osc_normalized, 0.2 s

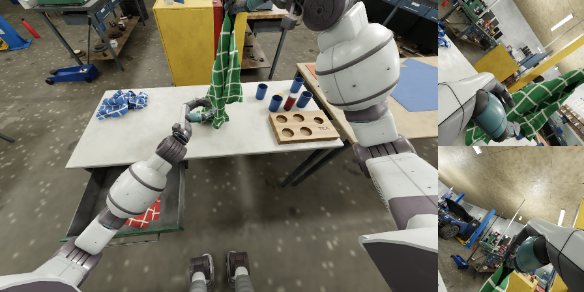R 747 -100 1313, 60 51 -62, 47 40 79, 0, tips 20 55 153, 33 64 154, 5 64 156. L 668 -10 1013, 45 -89 -6, -89 -45 0, 35, tips 21 -30 153, 30 -86 155, 6 -86 154. Base. Camera 179 -7 1444, 55 -5 -84, -9 -100 0

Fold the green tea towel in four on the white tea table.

[0.000, 0.000, 0.000, 0.000, 0.000, 0.000, 1.00, 0.000, 0.000, 0.000, 0.000, 0.000, 0.000, 0.000, 0.000, 0.000, 0.016, 0.003, 0.001, -0.009, -0.009, -0.025, 0.41, 0.000, 0.000, 0.000, 0.000, 0.000, 0.000, 0.000, 0.000, 0.000, 0.000, 0.000, 0.000]
